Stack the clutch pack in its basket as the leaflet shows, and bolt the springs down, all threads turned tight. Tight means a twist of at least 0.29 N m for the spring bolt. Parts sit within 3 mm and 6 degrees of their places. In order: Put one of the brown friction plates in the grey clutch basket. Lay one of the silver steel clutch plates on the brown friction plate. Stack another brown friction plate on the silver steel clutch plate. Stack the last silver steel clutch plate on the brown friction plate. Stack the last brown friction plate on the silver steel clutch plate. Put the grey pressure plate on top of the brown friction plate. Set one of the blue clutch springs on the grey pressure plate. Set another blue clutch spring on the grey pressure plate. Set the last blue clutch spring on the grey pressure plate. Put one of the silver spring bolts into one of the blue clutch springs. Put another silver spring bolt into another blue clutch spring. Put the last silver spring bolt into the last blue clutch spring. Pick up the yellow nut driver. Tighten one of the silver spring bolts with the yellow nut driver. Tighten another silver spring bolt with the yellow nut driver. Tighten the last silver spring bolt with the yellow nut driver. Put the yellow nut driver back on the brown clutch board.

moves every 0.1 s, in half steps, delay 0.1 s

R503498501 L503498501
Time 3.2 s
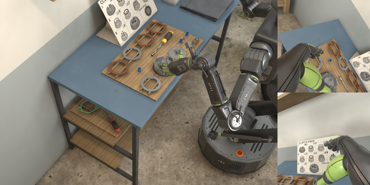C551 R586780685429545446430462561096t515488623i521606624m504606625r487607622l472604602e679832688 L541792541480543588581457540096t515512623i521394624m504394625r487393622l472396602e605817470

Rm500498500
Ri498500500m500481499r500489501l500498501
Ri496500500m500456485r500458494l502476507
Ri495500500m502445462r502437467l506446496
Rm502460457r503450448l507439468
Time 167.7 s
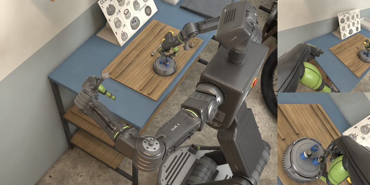C551 R543839590499600503401499513004t517533606i518561607m507544568r490541561l478540554e641777602 L469768473552577538560500420096t515512623i521394624m504394625r487393622l472396602e509733380

Rt501500500i500499500
Rt500497501i500502500
Rt500495501i500505500
hold
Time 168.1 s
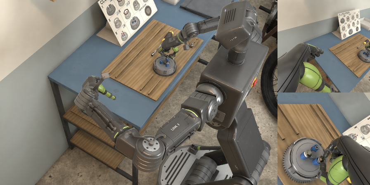C551 R543839590499600503401499513006t517532606i518562608m507544568r490541561l478540554e641777602 L469768473552577539560500420096t515512623i521394624m504394625r487393622l472396602e509733380

Rt500497499m500500503r500500502l500500502
Ri499501500m500500504r500499503
Rt500499500m500500505
Rr500500502l500500502
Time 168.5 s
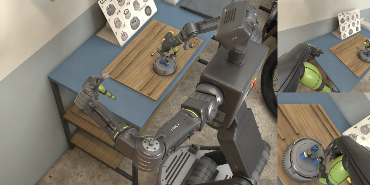C551 R543839590499600503401499513012t517528606i517566608m507544572r490540563l478540556e641777602 L469768473552577539560500420096t515512623i521394624m504394625r487393622l472396602e509733380

Rr500500502
hold
Rm500500501r500500502l501499502
hold
R502492499
R502480499
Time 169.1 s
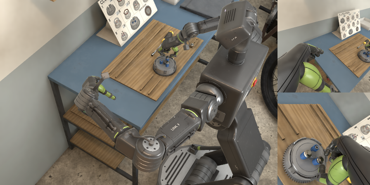C551 R543839590499600503401499513012t517527607i517567608m507543574r491540566l479539559e641777602 L469768473552577538560500420096t515512623i521394624m504394625r487393622l472396602e509733380

R504464501e500478506
R508450504501502497500
R520452514503510497500t500501500i500499500
R534468526504520494500t501505498i501496498m500500499r500500498l500500499
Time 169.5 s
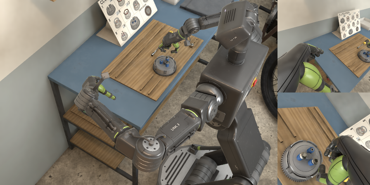C551 R544831591500600503401500515012t517527607i517567608m507543574r490540566l479539559e642773603 L469768473552577538560500420096t515512623i521394624m504394625r487393622l472396602e509733380

R547482539506528494500t500502499i500499499m499500500r499500500l500500501
R556492546508532491500t500504499i500496499m500500498r500500499l500500499
R559498549508534491500t500501501i500498501m500500501r500500501l500500501
R559500549508536491500t500501500i500498500m500500501r500500499l500500499
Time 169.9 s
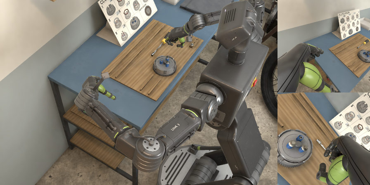C551 R556828601508599508408504538006t517532606i518563607m506543573r490540566l479539559e649765602 L469768473552577539560500420096t515512623i521394624m504394625r487393622l472396602e509733380

R557504550509536490500t500500501i500500501r500500501l500500501
R554510547509534489500t500502499i500497499m500500499r500500499l500500499
R554518545509534489500t500499500i500501500m500501500r500500501l500500501
R551528544509536490500t500499500i500500501m500500501
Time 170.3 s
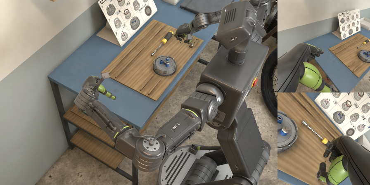C551 R568830611518598511422507562005t517533606i518561607m506543573r490540565l478539559e653762601 L469768473552577539560500420096t515512623i521394624m504394625r487393622l472396602e509733380

R545538539509536490500i500501501m500500501
R542546536509536490500
R539550533508534491500
R536552532508532491500
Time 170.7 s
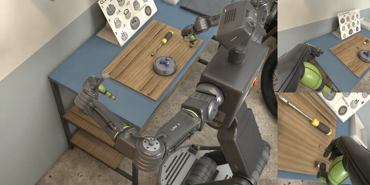C551 R578840620527596511441508581007t517531606i518563608m506543574r490540566l478539560e652766601 L469768473552577538560500420096t515512623i521394624m504394625r487393622l472396602e509733380

R530544526508526491500
R522530516506518494500
R513516508503510497500
hold
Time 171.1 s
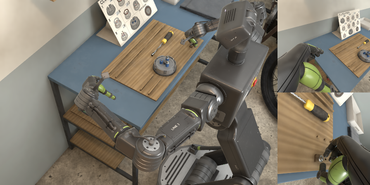C551 R583847624533594510454507589007t517531606i518563608m506543574r490540566l478539560e650770601 L469768473552577538560500420096t515512623i521394624m504394625r487393622l472396602e509733380

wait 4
R500498500
hold
hold
hold
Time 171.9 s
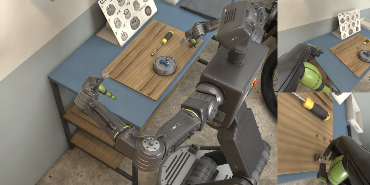C551 R583847624534594510454507589007t517531606i518563608m506543574r490540566l478539560e650771601 L469768473552577538560500420096t515512623i521394624m504394625r487393622l472396602e509733380

R504504511500492500500
R508512523500484500500
R510518522500484500500
R509522514501488502500
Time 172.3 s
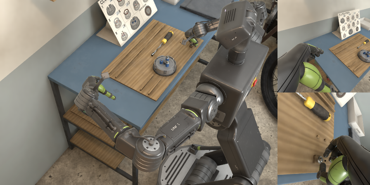C551 R584850628533594513447507584007t517531606i518563608m506543574r490540566l478539560e651769601 L469768473552577538560500420096t515512623i521394624m504394625r487393622l472396602e509733380

R504518507
R503512501
R501506497500500500500
hold
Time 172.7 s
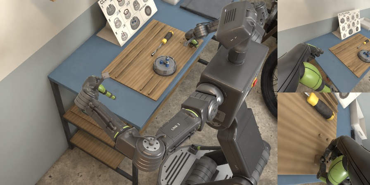C551 R584853629532594514445507583007t517531606i518563608m506543574r490540566l478539560e651770600 L469768473552577538560500420096t515512623i521394624m504394625r487393622l472396602e509733380

hold
hold
Rt501500501
Ri500495500
